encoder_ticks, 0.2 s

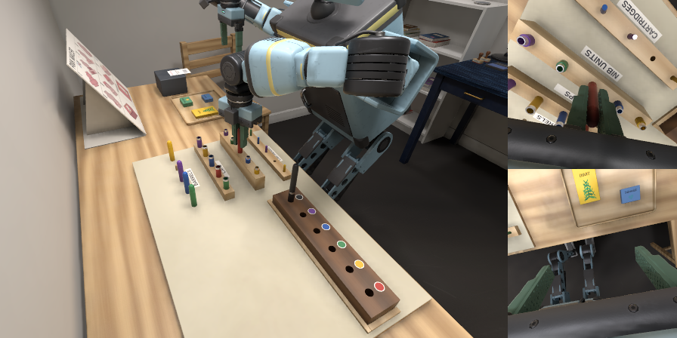R joints 150 52 -82 129 -56 102 -98, 339 -207 245, 0 0 -100, 0 -100 0, 110. L joints 145 33 -112 110 -74 75 96, 472 136 91, 0 -1 -100, -42 91 -1, 13. Torso joints 349. Base. Camera 759 741 534, -38 -68 -63, -88 47 2
3753,2643,1119,3514,1409,3209,927,110,3697,2426,770,3302,1207,2902,3141,13,349,0,0,2048

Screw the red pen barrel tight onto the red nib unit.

3754,2643,1119,3511,1409,3210,926,110,3670,2432,792,3301,1188,2917,2800,0,348,0,0,2048
